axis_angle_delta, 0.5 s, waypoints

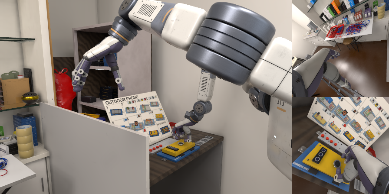R 305 -574 865, 3 5 -100, 72 -70 -1, 23, tips 16 20 107, 17 73 107, 7 44 74, -10 40 66, -22 39 59. L 618 -93 1225, 0 0 -100, -100 0 0, 96, tips 15 12 123, 21 -106 124, 4 -106 125, -13 -107 122, -28 -104 102. Base. Camera 498 531 1311, -1 -98 -18, -100 1 -1

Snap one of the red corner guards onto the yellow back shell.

right position: 7.0 -3.1 1.0; rotation: -0.02 -0.05 1.00 0.5; gripper: 1.4; thumb: 0.1 0.5 0.0; index: 0.1 -0.6 0.1; middle: 0.0 0.0 0.0; ring: 0.0 0.0 0.0; little: 0.1 -0.1 0.0
left position: 0.0 0.0 -0.1
base: 0.0 0.0 0.0
